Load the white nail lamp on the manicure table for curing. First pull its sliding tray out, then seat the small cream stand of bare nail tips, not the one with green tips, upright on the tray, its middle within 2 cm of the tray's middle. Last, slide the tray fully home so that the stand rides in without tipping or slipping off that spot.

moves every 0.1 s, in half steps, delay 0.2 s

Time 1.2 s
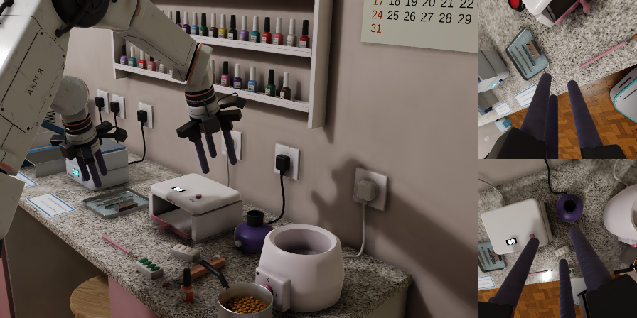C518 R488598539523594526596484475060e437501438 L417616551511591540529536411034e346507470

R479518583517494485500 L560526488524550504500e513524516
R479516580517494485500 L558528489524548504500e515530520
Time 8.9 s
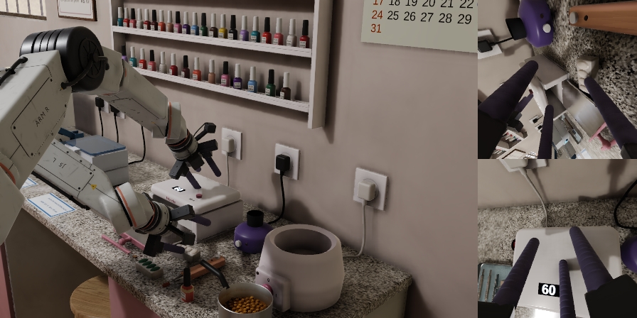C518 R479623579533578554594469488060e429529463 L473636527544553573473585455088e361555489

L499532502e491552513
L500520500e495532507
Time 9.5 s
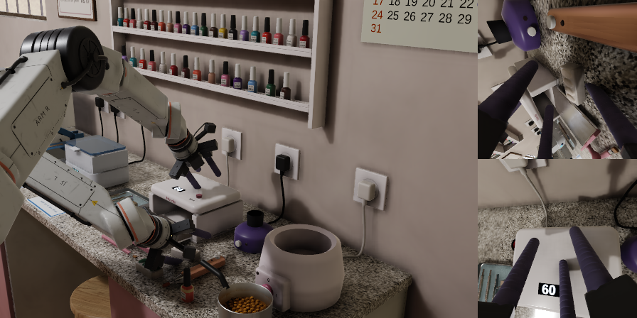C518 R479623579533578554594469488060e429528463 L474644527544553573473585454088e359566492

hold
hold
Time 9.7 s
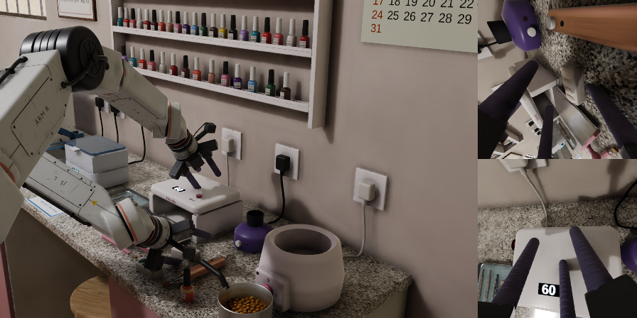C518 R479623579533578554594469488060e429528463 L474644527544553572473585455087e359565492

L499496502
L498478503
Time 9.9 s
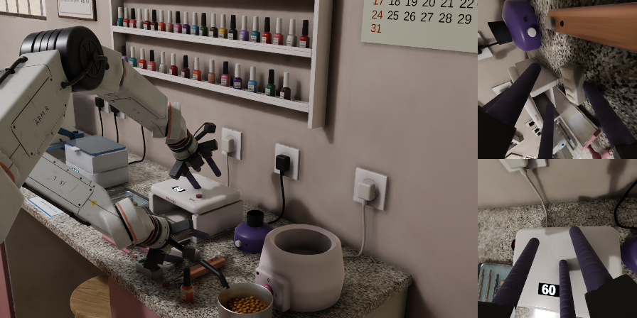C518 R479623579533578554594469488060e429528463 L474644527544553572473585455077e359565492

L492458509
L469448527500510500507e448462532
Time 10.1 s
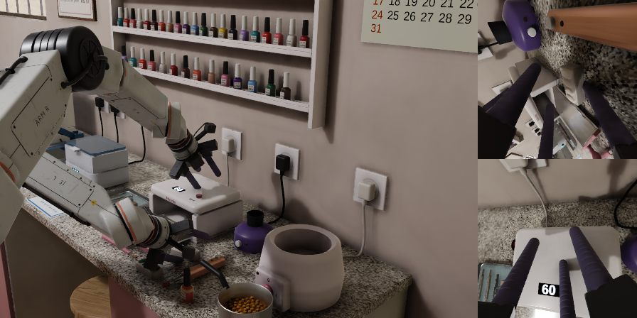C518 R479623579533578554594469488060e429528463 L473643527544553572473585455077e358564492

L446452550500520500500
L427470566498524499500
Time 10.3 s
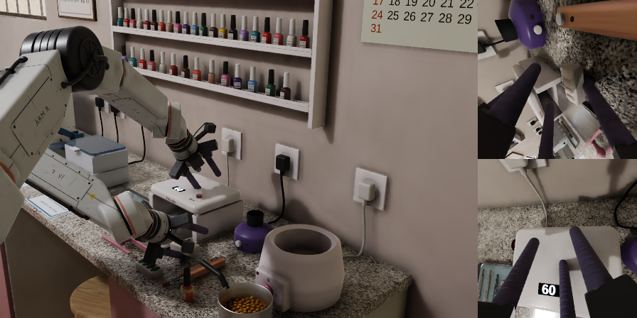C518 R479623579533578554594469488060e429528463 L472637528545553572472585455077e354559495

L423492569498526499500
L430508566500524500500e399494540
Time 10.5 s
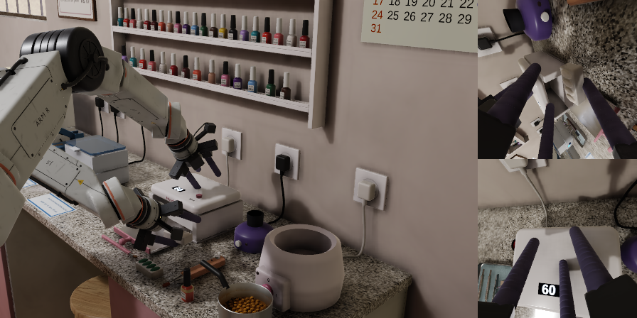C518 R479623579533578554594469488060e430528463 L465632535551553568469585458077e342554501

L440516558500520500500e418510531
L464524541500512500500
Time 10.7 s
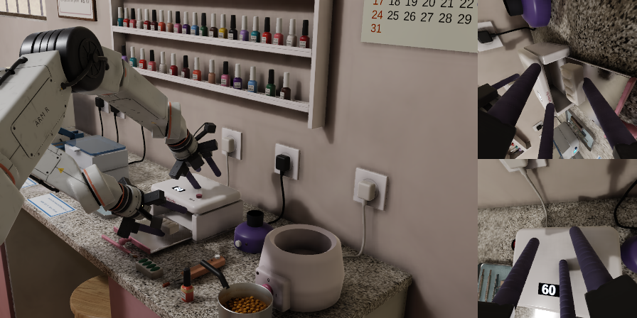C518 R479623579533578554594469488060e430528463 L457632542558553563465585461077e331553506

L488528524
L500518510
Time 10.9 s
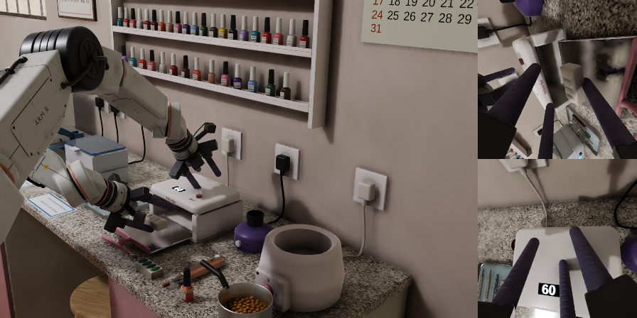C518 R479623579533578554594469488060e430528462 L451634548562553559462585463077e325554508

R499538494 L502506504
hold
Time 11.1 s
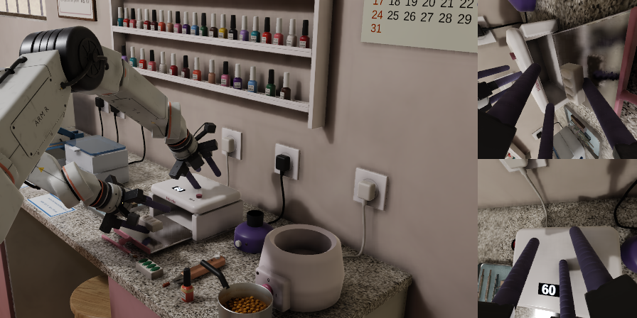C518 R479623579533578554594469488060e430528463 L450637550562553558462585464077e325556508

hold
R498538496
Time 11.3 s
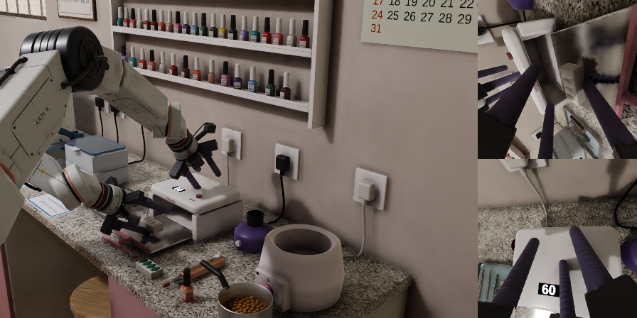C518 R479623579533578554594468488060e429528463 L450637550562553558462585464077e325556508

hold
L503500499
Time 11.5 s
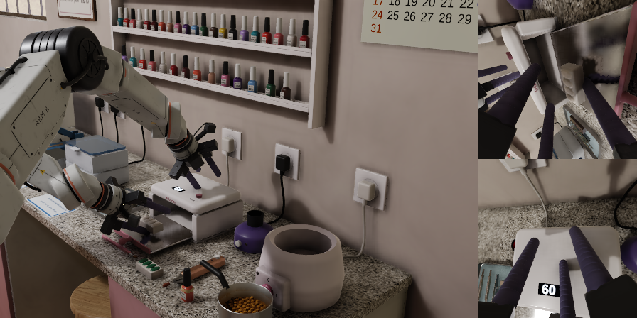C518 R479623579533578554594468488060e429528463 L450637550562553558462585464077e325556508

L503500499
L503500499
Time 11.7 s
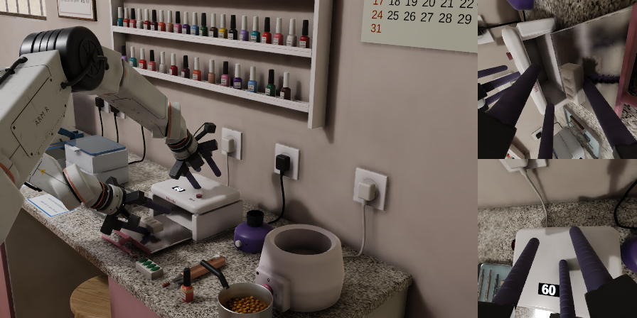C518 R479623579533578554594468488060e429528463 L450637550562553558462585464077e325556508

hold
hold
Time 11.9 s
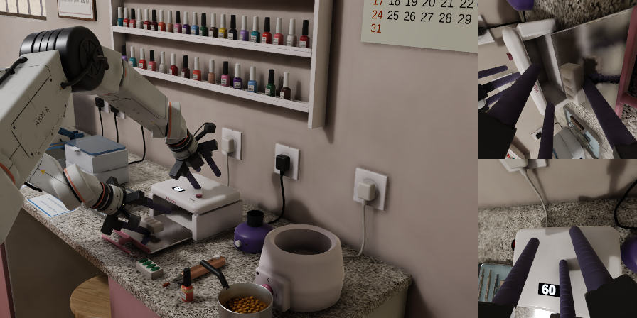C518 R479623579533578554594468488060e430528463 L451637550562553558462585464077e326556508

L502510504
L505520506499500502500
L504522505
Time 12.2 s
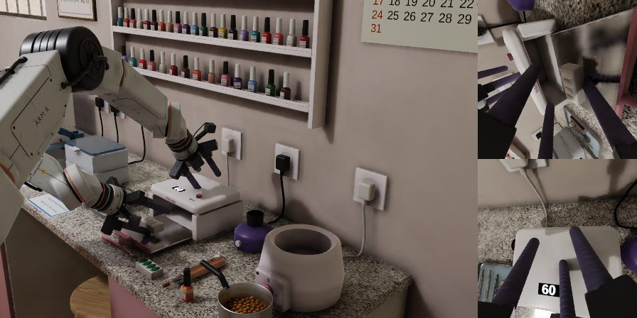C518 R479623579533578554594468488060e430528463 L451637550562553558462585464077e326557508

L501514503500500500510
L501506503
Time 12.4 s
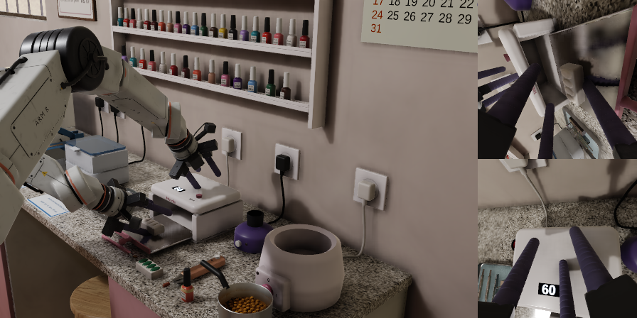C518 R479623579533578554594469488060e430528463 L451640551562553558461585463077e327558508

hold
hold
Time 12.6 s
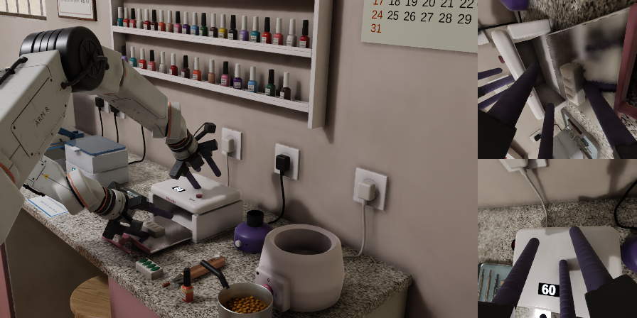C518 R479623579533578554594469488060e430528463 L451641551562553558462585464081e327559508

hold
hold
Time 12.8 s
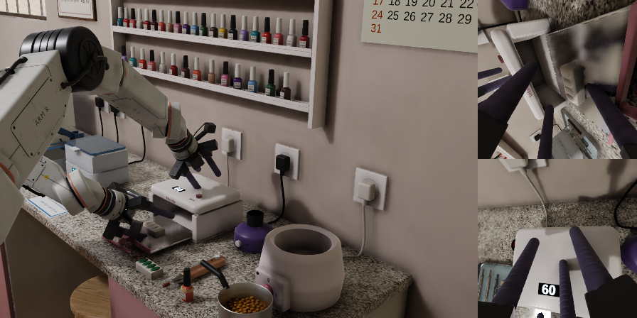C518 R479623579533578554594468488060e430528463 L451641551562553558462585464087e327559508

hold
hold
L499502502
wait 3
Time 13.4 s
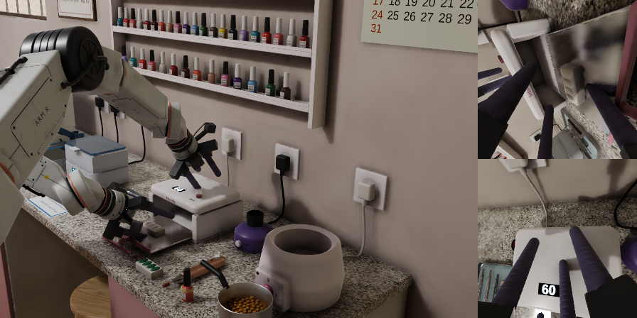C518 R479623579533578554594468488060e430528463 L451641551562553558462585464087e327559508

L488486489
L472474473500500500460
